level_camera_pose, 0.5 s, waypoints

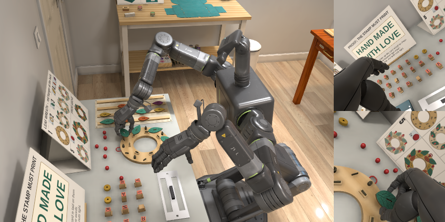R -161 1021 1126, 2 100 1, -89 3 -45, 20, tips 15 22 124, 15 72 125, 7 43 70, -10 41 62, -22 39 56. L 46 790 731, -2 100 0, 98 2 17, 96, tips 15 12 123, 21 -106 124, 4 -106 125, -13 -107 122, -28 -104 102. Base. Camera 1898, 2 62 78, 100 -3 0
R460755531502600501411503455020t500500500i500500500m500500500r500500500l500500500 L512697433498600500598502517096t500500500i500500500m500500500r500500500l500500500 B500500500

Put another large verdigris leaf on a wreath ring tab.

R459760529502600501408502460006t500504499i500496499m500500501r500500501 B500501500
